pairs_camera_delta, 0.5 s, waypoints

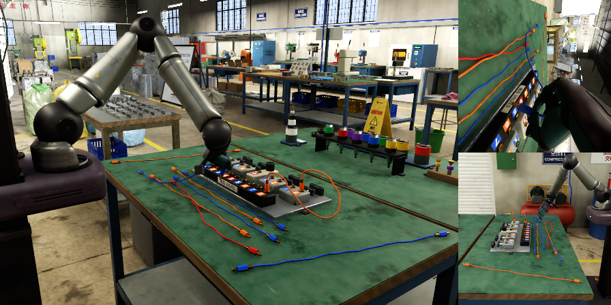R -9 48 1216, 53 52 67, -69 -19 70, 0, tips 17 37 106, 19 54 107, 6 45 63, -10 43 56, -22 42 51. Base. Camera 510, 0 -96 -27

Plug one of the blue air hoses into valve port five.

position x=+23 y=-34 z=+59 rotation rx=+9.8 ry=+22.2 rz=-8.6 grip=+1 thumb thumb_x=+3 thumb_y=+22 thumb_z=-14 index index_x=+4 index_y=-19 index_z=-14 middle middle_x=+0 middle_y=+1 middle_z=-1 ring ring_x=+0 ring_y=+0 ring_z=+0 little little_x=+0 little_y=+0 little_z=-1 | base forward=+0 left=+0 turn_left=+0.0
